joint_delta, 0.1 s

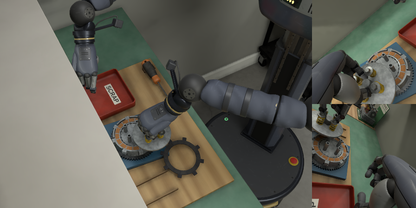R joints 23 60 -22 83 92 -58 -46, 547 -407 159, 8 8 -99, 74 66 11, 20, tips 17 23 106, 17 71 107, 6 43 74, -10 40 66, -21 39 59. L joints 64 -2 -84 71 40 -58 51, 550 -177 139, -5 -8 -100, -86 51 1, 7, tips 15 -31 124, 15 -61 125, 7 -45 63, -10 -43 56, -22 -42 51. Torso joints 859. Base. Camera 999 203 1117, -44 -36 -82, -63 78 0

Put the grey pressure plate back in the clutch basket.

R499501500501501501500501t500500501i500500500m500500500r500500500l500500500 L503442505421504515480493t502486496i502512496m500500500r500500500l501501501 B500500500
